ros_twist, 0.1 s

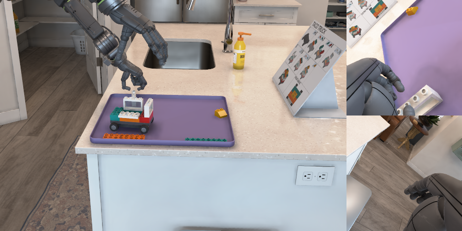R 575 -82 339, 0 0 -100, 100 0 0, 81, tips 13 -10 103, 18 89 104, 3 90 105, -11 90 102, -24 88 86. L 417 476 53, -1 0 -100, -97 -23 1, 13, tips 14 -21 90, 14 -58 92, 5 -37 62, -8 -34 55, -18 -33 50. Base. Camera 779 -954 588, -14 91 -40, 99 15 1

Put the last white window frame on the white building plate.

right_twist: {linear: {x: 0.003, y: 0.000, z: -0.002}, angular: {x: 0.00, y: 0.00, z: 0.00}}
right_gripper: {position: 0.081}
right_thumb: {thumb_x: 0.000, thumb_y: 0.000, thumb_z: 0.000}
right_index: {index_x: 0.000, index_y: 0.000, index_z: 0.000}
right_middle: {middle_x: 0.000, middle_y: 0.000, middle_z: 0.000}
right_ring: {ring_x: 0.000, ring_y: 0.000, ring_z: 0.000}
right_little: {little_x: 0.000, little_y: 0.000, little_z: 0.000}
left_twist: {linear: {x: 0.001, y: 0.001, z: -0.033}, angular: {x: 0.00, y: 0.00, z: 0.00}}
left_gripper: {position: 0.009}
left_thumb: {thumb_x: 0.000, thumb_y: -0.025, thumb_z: 0.000}
left_index: {index_x: 0.000, index_y: 0.025, index_z: 0.000}
left_middle: {middle_x: 0.000, middle_y: 0.000, middle_z: 0.000}
left_ring: {ring_x: 0.000, ring_y: 0.000, ring_z: 0.000}
left_little: {little_x: 0.000, little_y: 0.000, little_z: 0.000}
cmd_vel: {linear: {x: 0.000, y: 0.000}, angular: {z: 0.00}}
